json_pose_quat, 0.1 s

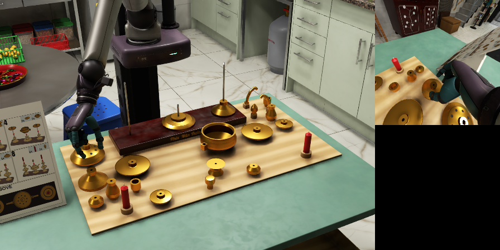R 575 -333 115, 38 19 -90, 45 -89 0, 30, tips 15 16 125, 15 78 125, 6 44 74, -10 40 66, -22 39 59. Base. Camera 1672 -467 809, -80 32 -50, 39 92 -3
{"arm": {"position": [0.575, -0.333, 0.115], "rotation": [0.051, -0.950, -0.224, -0.212], "gripper": 0.030, "thumb": [0.015, 0.016, 0.125], "index": [0.015, 0.078, 0.125], "middle": [0.006, 0.044, 0.074], "ring": [-0.010, 0.040, 0.066], "little": [-0.022, 0.039, 0.059]}, "base": [0.000, 0.000, 0.000]}

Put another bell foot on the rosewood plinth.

{"arm": {"position": [0.587, -0.347, 0.082], "rotation": [0.049, -0.950, -0.226, -0.210], "middle": [0.006, 0.044, 0.075], "ring": [-0.010, 0.041, 0.065], "little": [-0.021, 0.039, 0.059]}}
